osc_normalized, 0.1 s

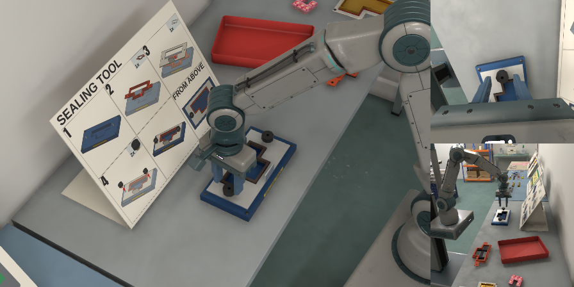R 466 161 71, -1 1 -100, 100 -2 -1, 42. Base. Camera -48 834 1194, 41 -50 -76, -80 -60 -3

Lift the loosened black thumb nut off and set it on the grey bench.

[0.001, -0.005, -0.025, -0.014, -0.001, -0.332, 0.23, 0.000, 0.000, 0.000]
